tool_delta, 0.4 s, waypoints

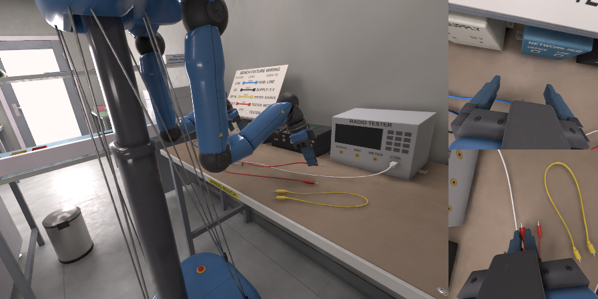R 277 334 732, 33 93 -17, -46 0 -89, 11. L 39 314 1208, 33 91 23, 58 0 -82, 94. Base. Camera 403, -4 33 94, 99 11 0

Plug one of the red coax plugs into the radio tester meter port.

R561495492515494457489 L500500500500499500500 B500500500
